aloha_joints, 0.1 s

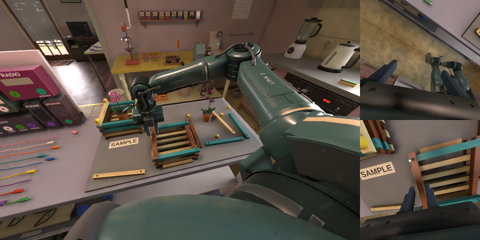R joints 101 32 -109 100 -83 76 84, 457 -122 119, 0 0 -100, -32 -95 0, 25. L joints 138 92 -127 132 -84 99 -139, 297 358 190, -1 0 -100, -1 -100 0, 110. Torso joints 429. Base. Head -31 43. Camera 100 -43 513, 62 -38 -68, -52 -85 0
[2.401, 1.599, -2.219, 2.309, -1.458, 1.725, -2.420, 1.00, 1.755, 0.564, -1.896, 1.750, -1.454, 1.323, 1.469, 0.23, 0.429, 0.000, 0.000, 0.000, -0.548, 0.750]

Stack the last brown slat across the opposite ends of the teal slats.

[2.405, 1.597, -2.214, 2.308, -1.452, 1.731, -2.420, 1.00, 1.802, 0.562, -1.908, 1.752, -1.412, 1.331, 1.461, 0.23, 0.427, 0.000, 0.000, 0.000, -0.550, 0.750]
